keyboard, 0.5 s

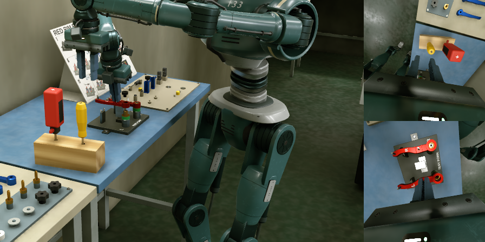R -193 631 1678, 8 97 22, 93 0 -36, 3. L -235 459 1384, 1 100 0, -93 1 36, 25. Base. Camera 734, 2 39 92, 100 -4 0

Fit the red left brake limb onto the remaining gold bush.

R> f6 s2 x3
